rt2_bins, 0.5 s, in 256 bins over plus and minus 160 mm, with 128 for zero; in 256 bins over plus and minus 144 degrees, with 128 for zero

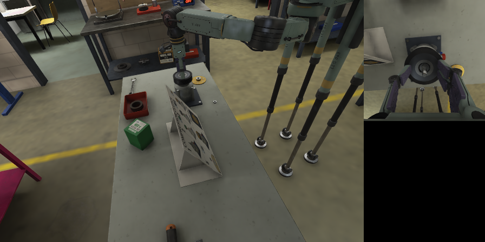R 737 -146 165, -2 0 -100, -27 -96 0, 64. Base. Camera 984 651 638, -18 -70 -69, -93 35 -11

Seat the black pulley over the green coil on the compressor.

0 125 125 162 127 126 127 164 128 128 128
